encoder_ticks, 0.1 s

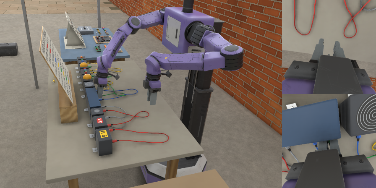R joints 88 -16 42 42 -44 -62 68, 586 60 844, 16 0 -99, 3 -100 0, 11. L joints 110 92 55 129 -72 -94 68, 362 358 948, 0 0 -100, 3 -100 0, 30. Torso joints 821. Base. Camera 744 1380 1569, -27 -84 -47, -96 28 5
3052,1862,2527,2529,1550,1342,2826,11,3298,3099,2677,3515,1233,973,2818,30,821,0,0,2048

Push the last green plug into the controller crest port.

3038,1854,2527,2496,1547,1342,2812,0,3297,3093,2675,3508,1234,977,2814,30,821,0,0,2048
